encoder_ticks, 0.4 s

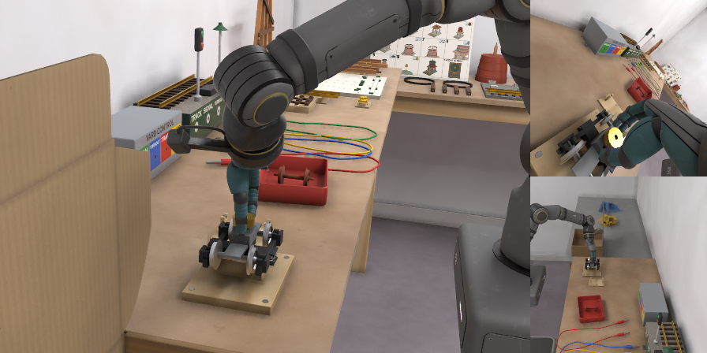R joints -38 29 -3 88 -32 81 125, 457 162 88, 0 0 -100, 18 -98 0, 38, tips 13 15 105, 18 65 106, 4 66 105. Torso joints 496. Base. Camera 274 865 404, 21 -92 -34, -97 -23 5
1617,2383,2015,3046,1683,2975,3468,38,13,15,105,18,65,106,4,66,105,496,0,0,2048

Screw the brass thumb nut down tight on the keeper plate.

1666,2170,2049,3350,1510,2558,3086,39,13,14,105,18,65,105,3,65,105,496,0,0,2048
